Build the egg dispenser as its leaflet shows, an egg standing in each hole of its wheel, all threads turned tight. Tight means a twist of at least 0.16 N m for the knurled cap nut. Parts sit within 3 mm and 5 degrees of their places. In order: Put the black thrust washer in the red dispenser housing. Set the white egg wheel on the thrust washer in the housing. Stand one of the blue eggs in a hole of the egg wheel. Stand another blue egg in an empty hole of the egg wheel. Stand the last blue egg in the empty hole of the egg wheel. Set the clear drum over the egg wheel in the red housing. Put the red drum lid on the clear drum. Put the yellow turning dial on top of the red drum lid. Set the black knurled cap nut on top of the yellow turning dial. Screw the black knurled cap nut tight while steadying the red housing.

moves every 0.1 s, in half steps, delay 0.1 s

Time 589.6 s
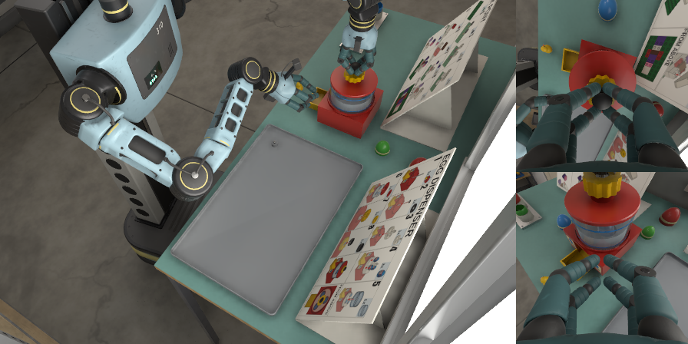C557 R519739464574564518523500403004t519490631i519510631m481509631r481491631e446717386 L550719471500600500595500468001t519508631i519491631m481492631r481508631e500677528

hold
hold
hold
R506508501 Lt500498499i501505498m501503498r501496498
R513518504 L496496501500490500500t500499500i500499500m500501500r500499500
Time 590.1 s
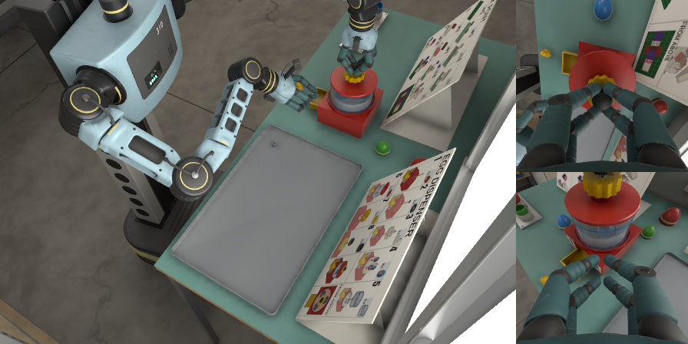C557 R519739464574564518523500403004t519490631i519510631m481509631r481491631e446717386 L550719471500600500594500466001t519508631i519491631m481492631r481508631e500677529

R519528506 L496496501500452500500t500502500i500498500m500498500r500502500
R521532506 L498498502500408500500t500504500i500496500m500496500r500504500
R521532506 L498498502500372500500t500508500i500491500m500491500r500509500
R517530505 L498498502500356500500t499509500i500490500m500490500r500510500e501500492
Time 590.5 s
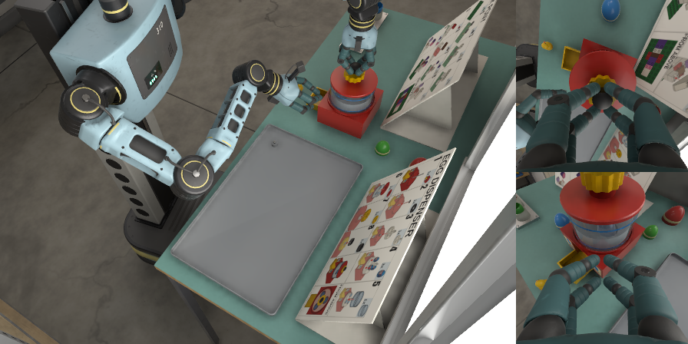C557 R522743465574564518523500403004t519490631i519510631m481509631r481491631e446718388 L549719471500600500599500485005t519511631i519489631m481490631r481510631e500678528

R514526503 L498498500500350500500t499506500m500491500r500509500
R508520501 L498498500500348500500t500502500i500498500m500497500r500504500
R504516501 L496498497500348500500r500500499
R500514500 L496498499500348500500t500499500m500502500r500498500e501498496
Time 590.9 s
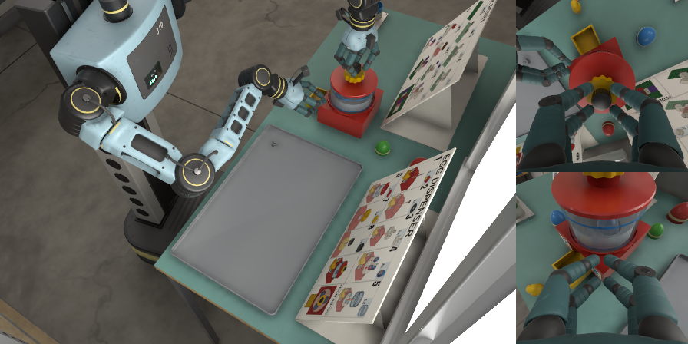C557 R525748466574564518523500403004t519490631i519510631m481509631r481491631e446719390 L550719471500600500573500568022t519519631i519481631m481481631r481520631e500678528

R498514500 L496500499500348500500i500501500
R498514500 L496498499500348500500
R498514498 L496500499500348500500
R498512498 L496498499500348500500e501498496
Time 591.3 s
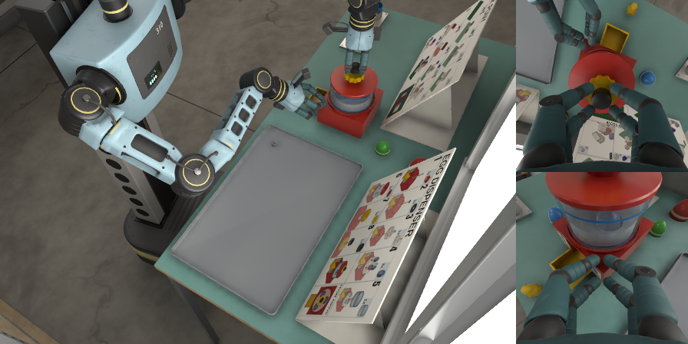C557 R525750466574564518524500403004t519490631i519510631m481509631r481491631e446720390 L550719471500600500509500600020t518518631i519482631m481482631r481518631e500678528

R496510497 L498498500500348500500
L498498500500348500500
Ri500501500 L498500500500348500500
L498500500500346500500e500502498
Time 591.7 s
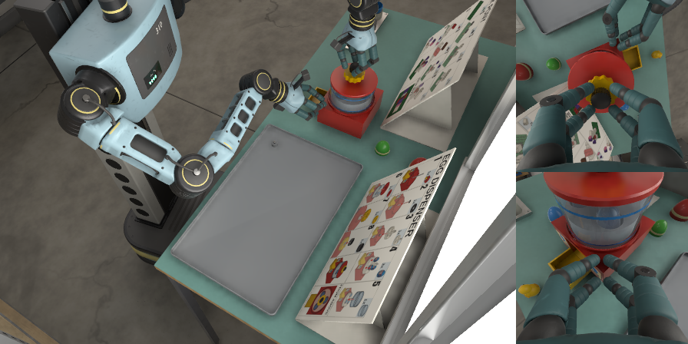C557 R525751466575563518524500403004t519490631i519509631m481509631r481491631e445720390 L549719471500600500425500567019t518518631i519482631m481482631r481518631e500678528

Rt499501500 L498500500500346500500
Ri500501501 L498498500500348500500
L498498500500348500500e500498498
Ri500501501 L498498498500348500500
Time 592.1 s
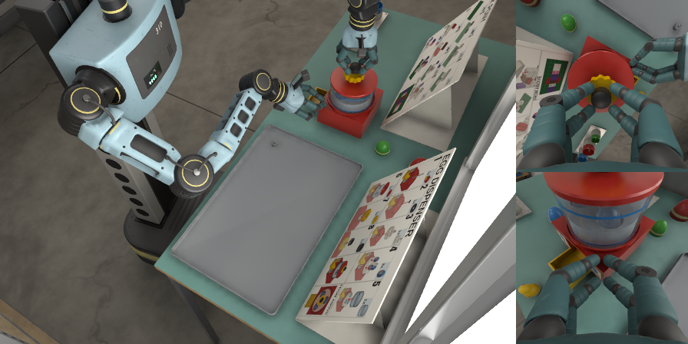C557 R525751466575563518524500403004t519490631i519510631m481509631r481491631e445720390 L549719471500600500401499489019t518518631i519482631m481483631r481518631e501678528

R498508498 L498498498500348498500
L498500498500348498500
L498500500500348500500e500498500
Ri500502501 L498500500500346500500
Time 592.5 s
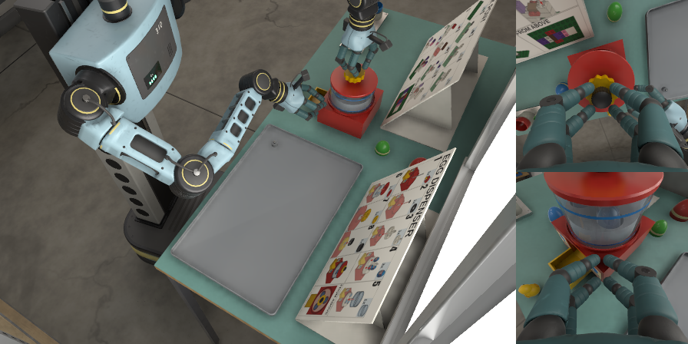C557 R525751466575563518524500403003t519490631i519510631m481509631r481491631e445720390 L549719471500600500433500426019t518518631i519482631m481483631r481518631e500678528

L498498500500346500500
Rt498500499 L498498500500354500500
L498498500500394500500
hold
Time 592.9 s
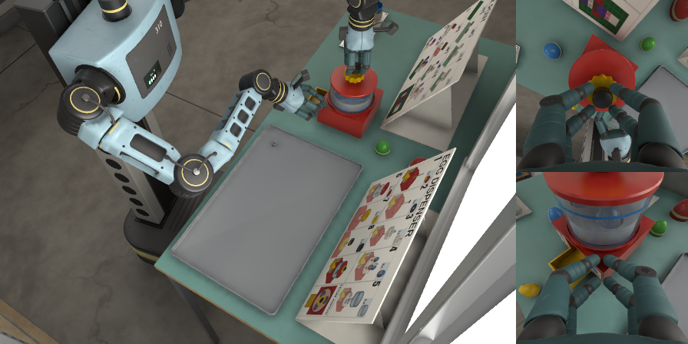C557 R525751466575563518524500403003t519490631i519510631m481509631r481491631e445720390 L549719471500600500510499400019t518518631i519482631m481483631r481518631e501678528

L498500500502474500500
Ri500502502
Rt499500501
hold
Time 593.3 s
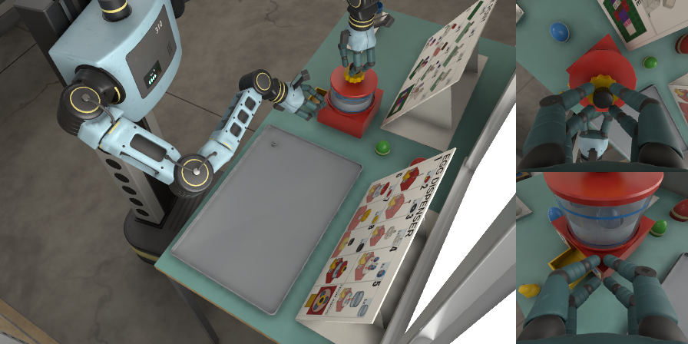C557 R525751466575563518524500403003t518490630i519509631m481509631r481491631e445720390 L549719471500600500536500407019t518518631i519482631m481483631r481518631e501679528

Ri500503501 Lt500495500i500505500m500504500r500495500
Ri500503501
Lt500494500i500505500m500504500r500495500
Lt500499500i500505500m500504500r500495500
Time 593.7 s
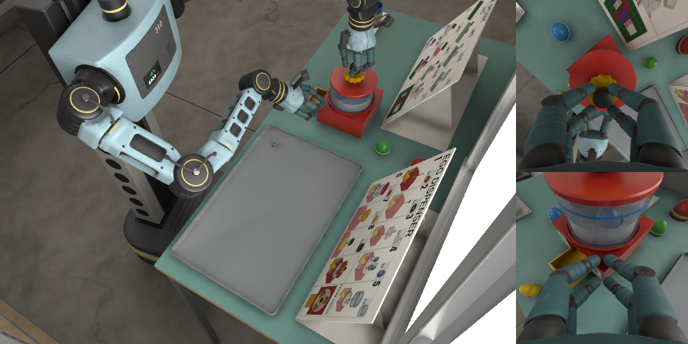C557 R525751466575563518524500403003t518491631i519510631m481509631r481491631e445720390 L549719471500600500536500407012t518514631i519486631m481485631r481514631e501679528

Li500505500m500504500r500495500
Rt500499501i500503501 Li500505500m500504500r500495500
Li500505500m500504501r500494500
Li500506499m500504500r500494499
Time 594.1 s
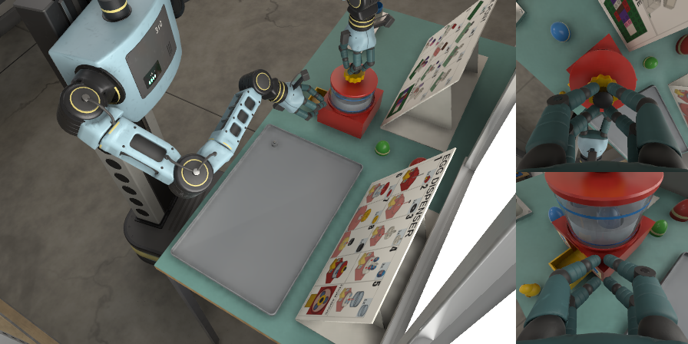C557 R525751466575563518524500403003t518491631i519510631m481509631r481491631e445720390 L549719471500600500536500407009t518514632i519489632m481490631r481510632e501679528

Rt500498501 Li500507499m500505500r500494499
Lt500497499i500504498m500502499r500496498
Lt500494498i500508496m500506497r500491496
Lt500493497i500510495m500507496r500489495
L498500498500508500500m500508496
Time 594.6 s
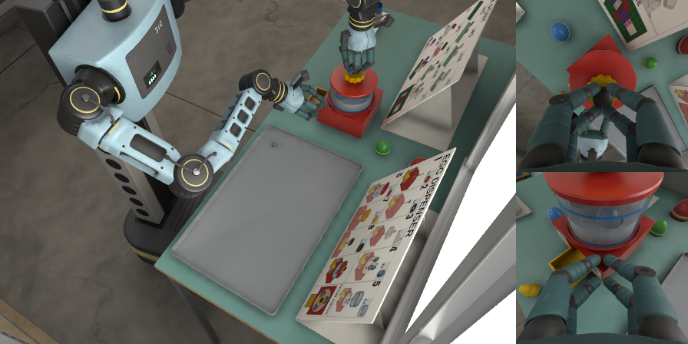C557 R525751466575563518524500403003t519491631i519510631m481509631r481491631e445720390 L549719471500600500536500407006t519513631i519491631m481493631r481508632e501679528

L498500500500548500500t500495498i500510496m500507497
Rt499498501i500504501 L498498500500592500500e498494502
L498498500500626500500
Rt499497501 L498498500500644500500
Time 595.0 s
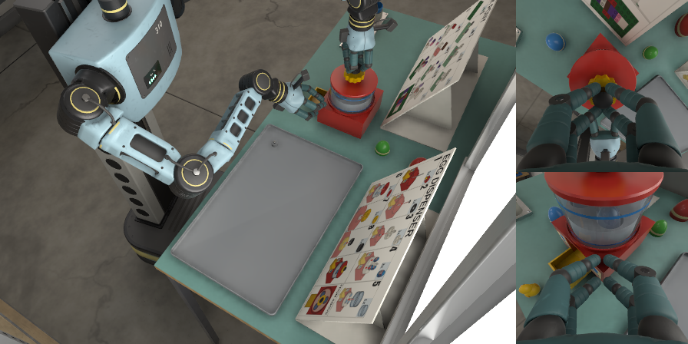C557 R525751466575563518524500403003t519491631i519510631m481509631r481491631e445720390 L549719471500600500499500400004t519512630i519491631m481493630r481508631e500678528

R498508498 L498498498498650500500
L498500498498652500500
L498500498500652500500e501496496
L496498499500652500500
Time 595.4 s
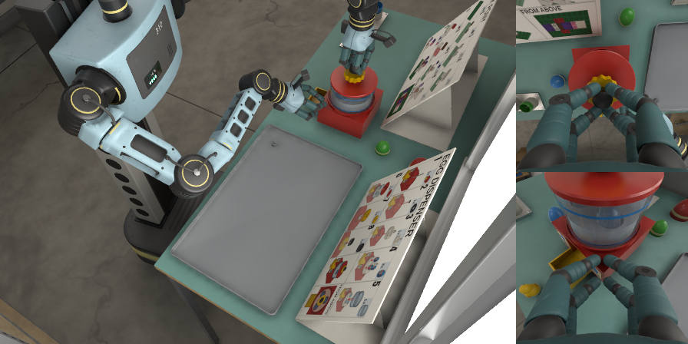C557 R525751466575563518524500403003t519491631i519510631m481509631r481491631e445720390 L550719471500600499426500433004t519511630i519491631m481493630r481507631e500679528

Rt499496501 L496498497500652500500
L496500499500654500500
L496500499500654500500
Rt499496501 L496498499500654500500e501496496
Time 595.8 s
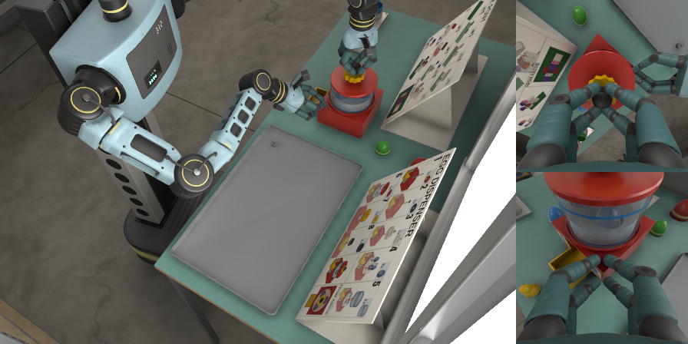C557 R525751466575563518524500403003t519490631i519510631m481509631r481491631e445720390 L550719471500600500400500510004t519511630i519491632m481493631r481507631e501678528

L496498499500652502500
L496500499500652500500
Ri500505502 L496500497500652500500
L496500499500654500500
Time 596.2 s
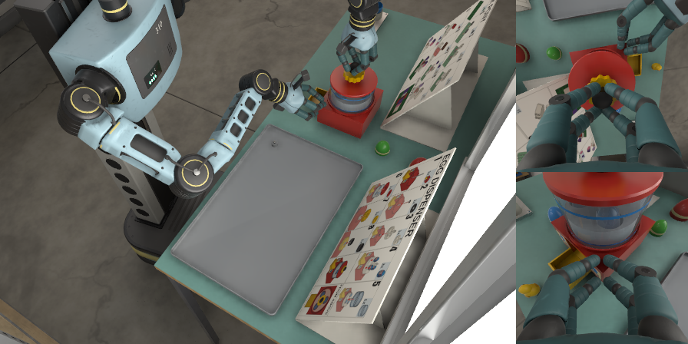C557 R525751466575563518524500403003t519490631i519509630m481509631r481491631e445720390 L550719471500600499440500580004t519511630i519491632m481493631r481507631e501678528

L496500499502654500500e502496490
L496500499502654500500
L496500499502652500500
L498500500500652500500
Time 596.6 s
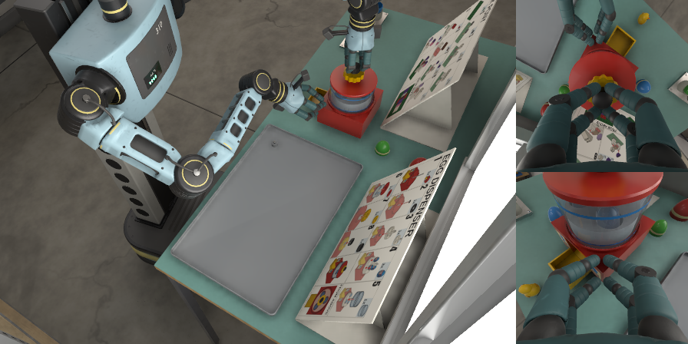C557 R525751466575563518524500403003t519490631i519509630m481509631r481491631e445720390 L550719471500600500520500598004t519511630i519491632m481493631r481507631e500678528

Rt499497502i500506503 L498500502500652500500e500496498
L498500502500652500500
L496498501500652500500
L498498502500654500500
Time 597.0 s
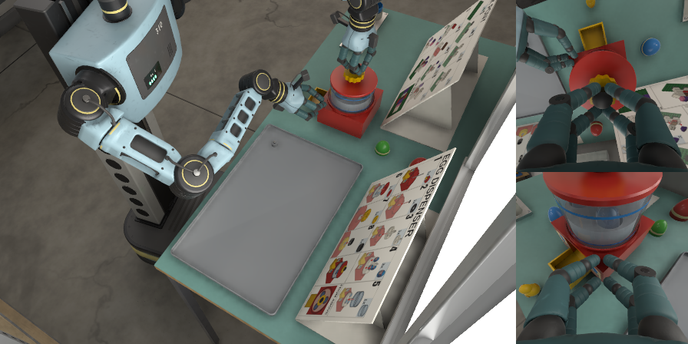C557 R525751465575563518524500403004t519490631i519510631m481509631r481491631e445720390 L549719471500600500586500552004t519511630i519491631m481493631r481507631e500678528

Ri500506502 L498500502500654500500
L498500502500646500500e500496498
Rt499497501 L498498502500606500500
Ri500506502 L498498500500562500500
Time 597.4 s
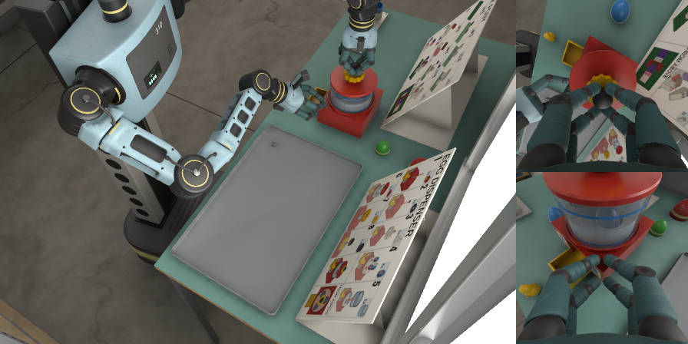C557 R525751466575563518524500403004t519490631i519510631m481509631r481491631e445720390 L549719471500600500599500483004t519511630i519491631m481493630r481507631e500678528

hold
Lt500497499i500507497m500504498r500493497
hold
hold
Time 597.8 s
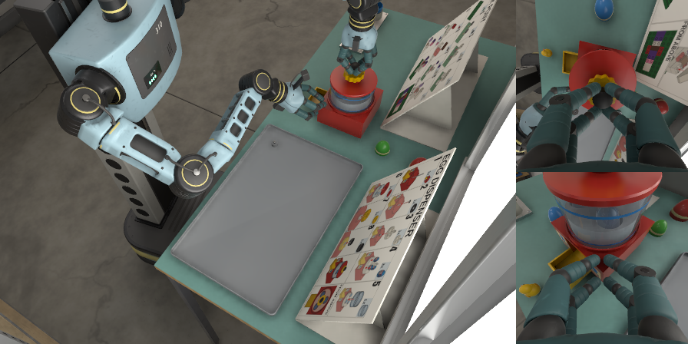C557 R525751466575563518524500403004t519490631i519510631m481509631r481491631e445720390 L549719471500600500594500466004t519511630i519491632m481493631r481507631e500677528

Lt500498500i500505498m500503499r500495498
Lt500499500i500502500m500501500r500498500
Lt500501500i500499500m500499500r500501500
Lt500503500i500497500m500497500r500503500
Ri500506501 Lt500505499i500495499m500495499r500505499
Rt499497500 Lt500508500i500491499m500490500r500511499
Li500491499m500490500r500511499
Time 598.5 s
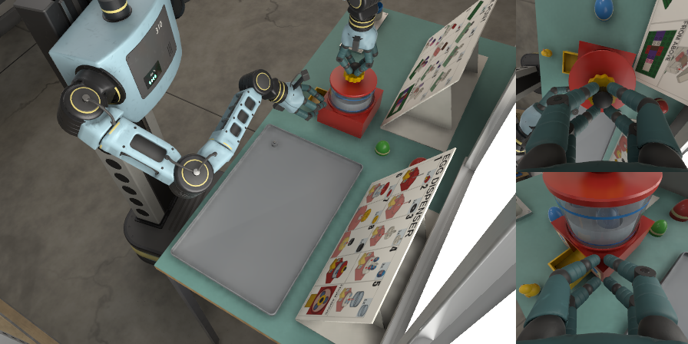C557 R525751466575563518524500403004t519490631i519510631m481509631r481491631e445720390 L549719471500600500594500466011t519515630i519487631m481489630r481511631e500677528

Lt499501501i500494500m500494501r500507500
Rt499497501 L498500500500492498500i500499500r500502500
L498500500500454498500r500499500
Ri500505502 L500500500500408500500t500499500i500502500
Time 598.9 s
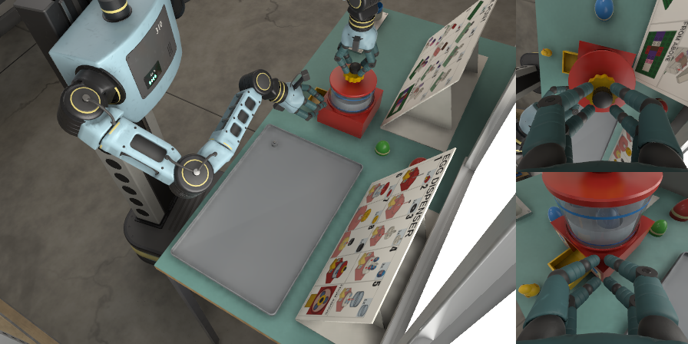C557 R525751466575563518524500403005t519490631i519511631m481509631r481491631e445720390 L549719471500600500596500472020t518518631i519481631m481482631r481519631e500677528

L500500500500374500500
L498500500500356500500
Rt499498502 L498500500500350500500e501498496
Ri500505503 L498498500500348500500
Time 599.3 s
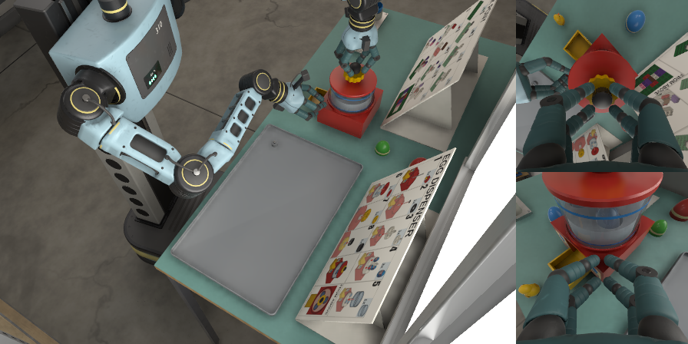C557 R525751466575563518524500403005t519490631i519511631m481509631r481491631e445720390 L549719471500600500591500542019t518517631i519482631m481482631r481518631e501678528

L498498500500348500500
Ri500504502 L498500500500348500500
L498500500500348500500e501498496
L500500500500348500500
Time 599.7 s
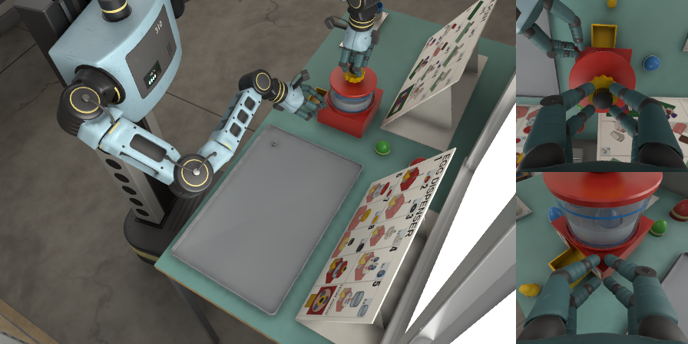C557 R525751466575563518524500403005t519490631i519511632m481509631r481491631e445720390 L549719471500600500530500595019t518517631i519482631m481482631r481518631e501678528

Ri500504502 L500498500500346500500
L498500500500346500500
Ri500503501 L498500500500348500500e498500502
L498500500500348500500
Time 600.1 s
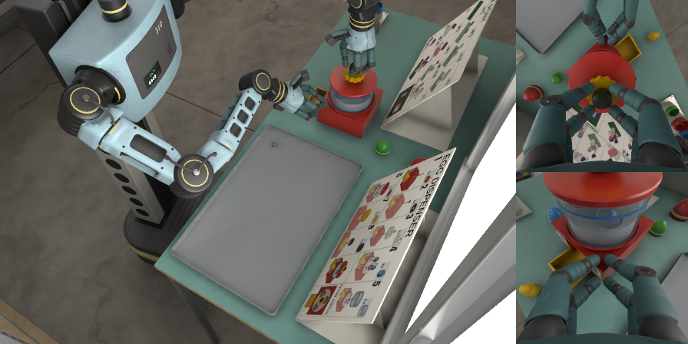C557 R525751466575563518524500403005t519490632i519511632m481509631r481491631e445720390 L549719471500600500458500591019t518517631i519482631m481482631r481518631e501678528

L498498500500348500500
Rt499497500 L498500500500348500500
L498500500500348500500e500500498
Ri500503501 L498500500500346500500
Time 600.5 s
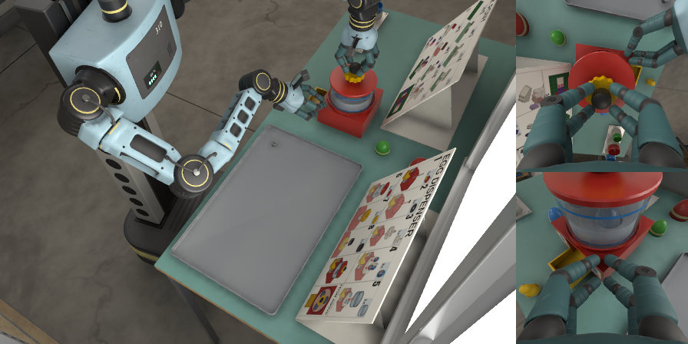C557 R525751466575563518524500403005t519489631i519510631m481509631r481491631e445720390 L549719471499600500402499521019t518517631i519482631m481482631r481518631e501678528

Ri500503501 L498498500500346498500
Rt499498501 L498500500500348498500
Rt499499501 L498500500500348498500e500498500
L498500500500348500500
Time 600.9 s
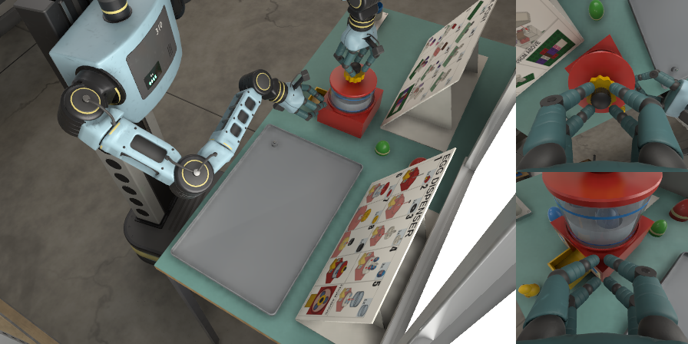C557 R525751466575563518524500403005t519489631i519510631m481509631r481491631e445720390 L549719471500600500419500441019t518517631i519482631m481482631r481518631e501679528

L500498500500346500500
L498500500500346500500
Ri500502501 L498500500500348500500e500498498
L498500500500356498500
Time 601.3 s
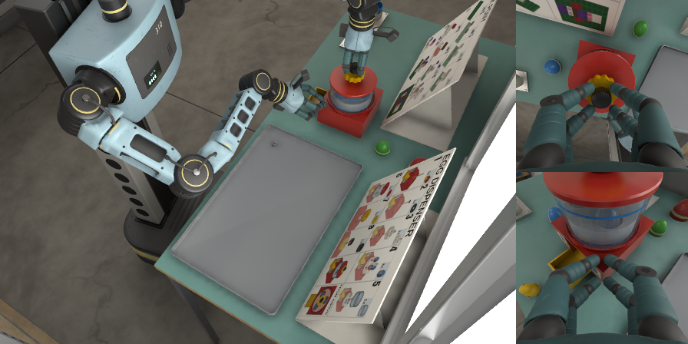C557 R525751466575563518524500403005t519490631i519511631m481509631r481491631e445720390 L549719471500600500490500401019t518517631i519482631m481482631r481518631e501679528

L500498500500394498500
L498498500500438500500
hold
Rt499499501 L498500500
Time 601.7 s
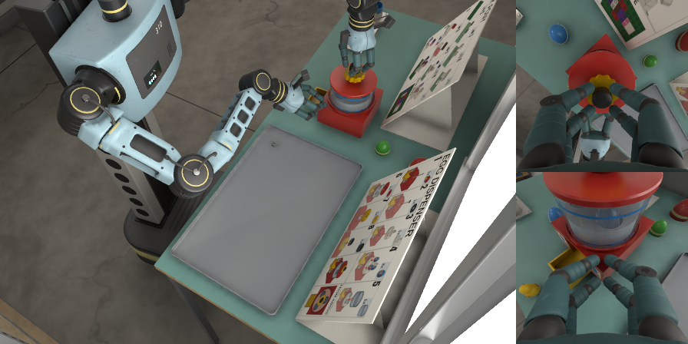C557 R525751466575563518524500403005t519490631i519511631m481509631r481491631e445720390 L549719471500600500534500406019t518517631i519482631m481482631r481518631e500678528

Ri500501501
hold
Rt499499500
hold
Ri500501500 L500500500
Ri500501500
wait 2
Lt500495500i500505500m500506500r500495500
hold
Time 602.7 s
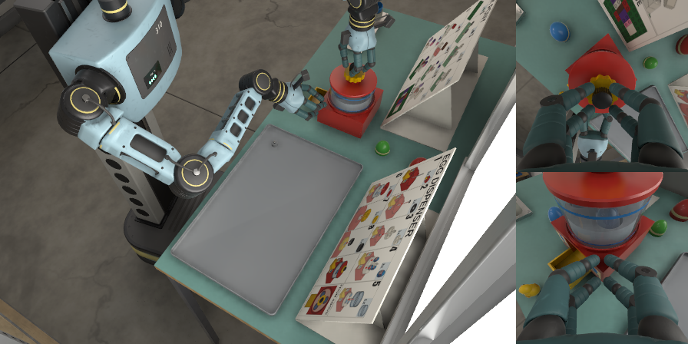C557 R525751466575563518524500403005t519490631i519511631m481509631r481491631e445720390 L550719471500600500536500407019t518517631i519482631m481482631r481518631e500678528

Lt500495500i500505500m500506500r500495500
Ri500500501 Lt500494500i500505500m500506500r500495500
Lt500494500i500505500m500506500r500495500
Lt500500499i500503500m500506500r500495500
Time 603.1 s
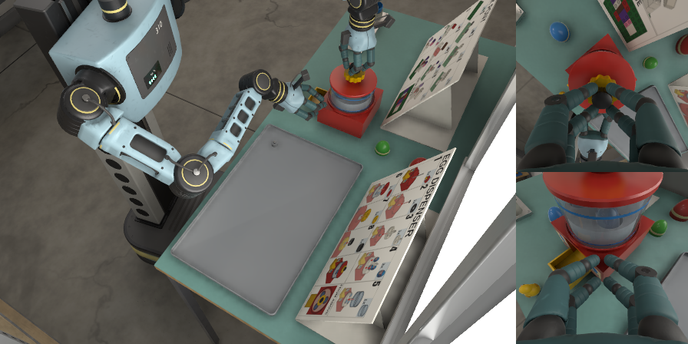C557 R525751466575563518524500403005t518489631i519510631m481509631r481491631e445720390 L550719471500600500536500407007t519511632i519488632m481489632r481512631e501678528

Rt499500500 Lt500501499i500500499m500501499r500497500
Lt500494498i500506497m500507497r500496498
Rt499501500i500500499 L500500498500508500500t500492498i500507497r500495497
Ri500500499 L500500498500546500500t500493498
Ri500500499 L498500500500590500500r500496498
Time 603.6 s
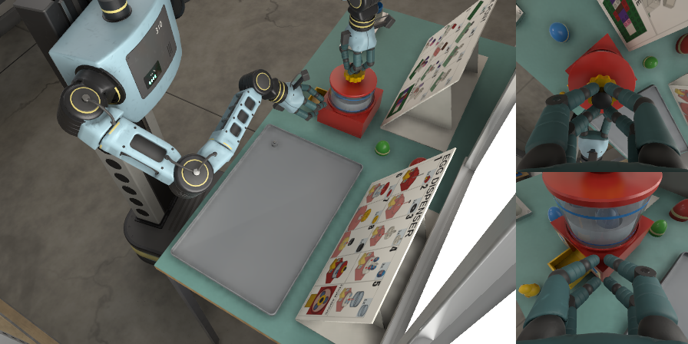C557 R525751466575563518524500403005t519490631i519511631m481509631r481491631e445720390 L550719471500600500530500405004t519509631i519489631m481490631r481509630e501678528

Ri500499500 L498500500500626498500m500507497r500496498
L498500500500644498500t500496498i500507497r500495498e500496500
L498498500500650500500t499495498i500508497m500507497r500494498
Rt499500501 L498498500500652500500
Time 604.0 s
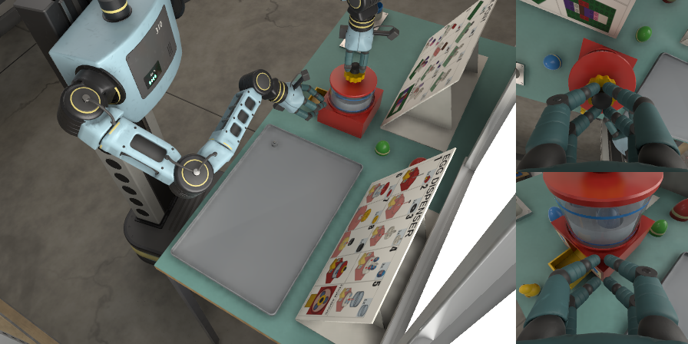C557 R525751466575563518524500403004t519490631i519511631m481509631r481491631e445720390 L550719471501600500459500409002t519508630i519490631m481492631r481508630e500678528

L498498500500652500500
L498498500500652500500
L498498500500652500500e500498498
L498498498500652502500
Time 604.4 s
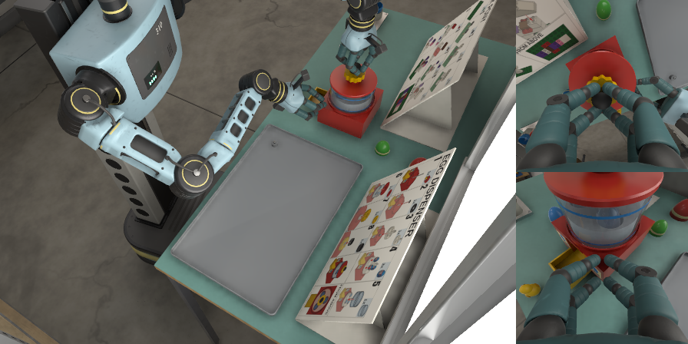C557 R525751466575563518524500403004t519490631i519511631m481509631r481491631e445720390 L550719471500600500409500458002t519508630i519490631m481493631r481508630e500679528

L498498498500654502500
Rt499499500 L498498500500654500500
Ri500498500 L498498500500654500500e501496494
L498498500500652500500
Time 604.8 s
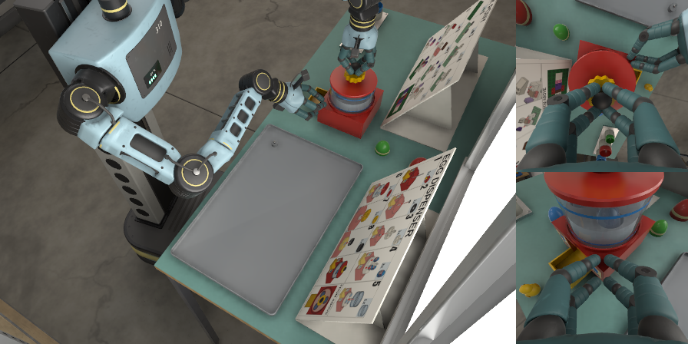C557 R525751466575563518524500403004t519490631i519510631m481509631r481491631e445720390 L550719471500600500413500549002t519508630i519490631m481492631r481508630e501679528

L498498500500652500500
L498498500500652500500
L498498500500654500500e501496494
L496498499500654500500
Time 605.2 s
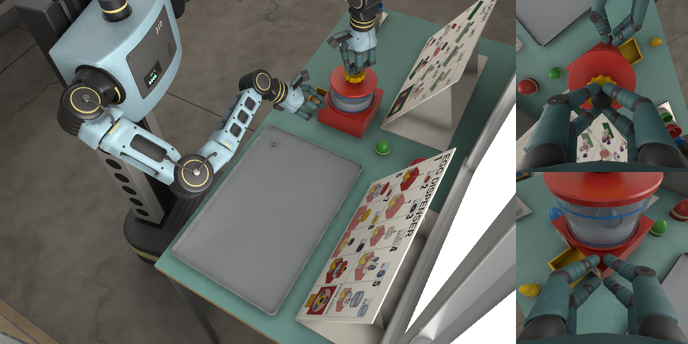C557 R525751466575563518524500403004t519490631i519510631m481509631r481491631e445720390 L550719471500600500478500597001t519508630i519490631m481492631r481508630e501678528

L496498499500654500500
L496498499500652500500
L498498500500652500500e501496494
Rt499500499i500500501 L498498500500652500500
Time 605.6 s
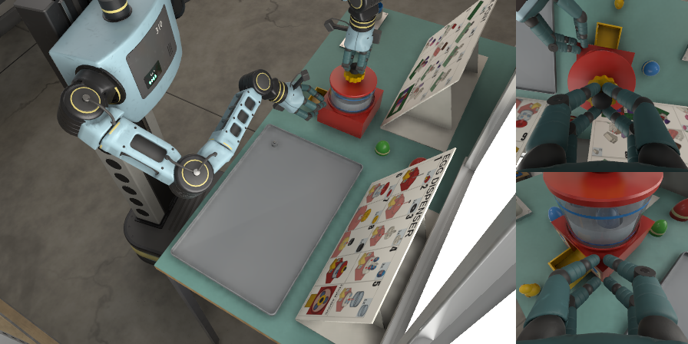C557 R525751466575563518524500403004t519489631i519509631m481509631r481491631e445720390 L550719471500600500557500582001t519508630i519490630m481493631r481508630e501678528

Rt499501499 L498498500500652500500
Ri500501500 L498498500500654500500
Rt499501500 L498498500500654500500e498496500
L498498500500646500500
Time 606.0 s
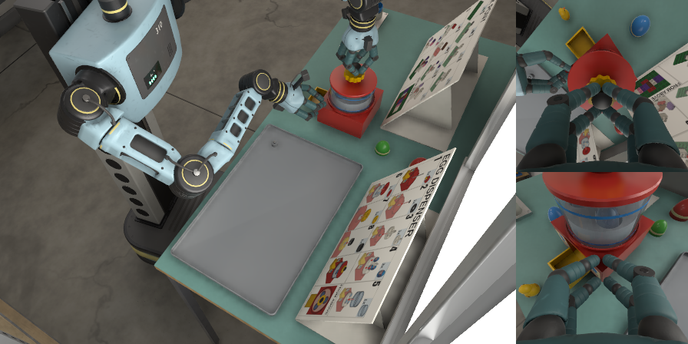C557 R525751466575563518524500403003t518490630i519509631m481509631r481491631e445720390 L550719471500600500599500513001t519508630i519490631m481493631r481508630e500678528

L498498500500606498500
L498498500500562498500
Ri500501501
Rt499500501 Lt499498499i500505498m500503499r500496498
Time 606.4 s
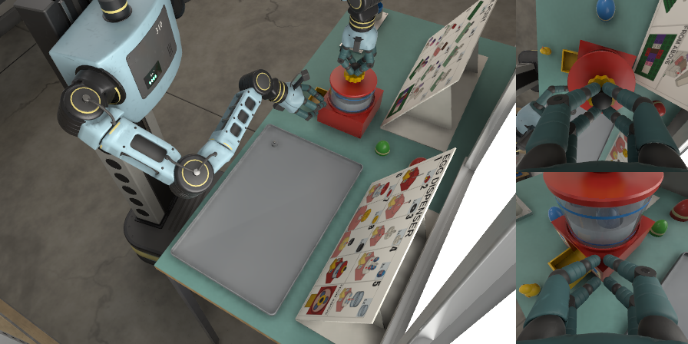C557 R525751466575563518524500403003t518490630i519510631m481509631r481491631e445720390 L550719471501600500594500467001t519508630i519490630m481493631r481508630e500678528

hold
Ri500502501
Li500504499m500503499r500497499
Lt500499500i500501500m500501500r500499500
Rt500499501 Lt500501500i500499500m500499500r500501500
Lt500503500i500497500m500497500r500503500
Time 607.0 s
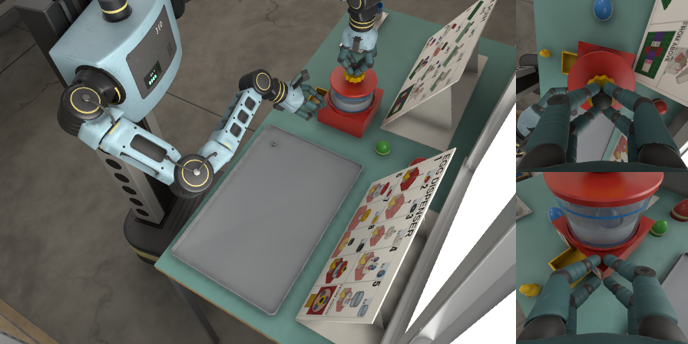C557 R525751466575563518524500403003t518491631i519510631m481509631r481491631e445720390 L550719471501600500594499466004t519510631i519489631m481492631r481509630e500678528

Rt500498501 Lt500505500i500495500m500495500r500505500
Lt499509500i500491500m500490500r500509500
Rt499498500i500502500 Lt499509500i500491500m500489500r500510501
Lt499505500i500496500m500493500r500506501
L498500500500492500500t500501500m500498500r500502500
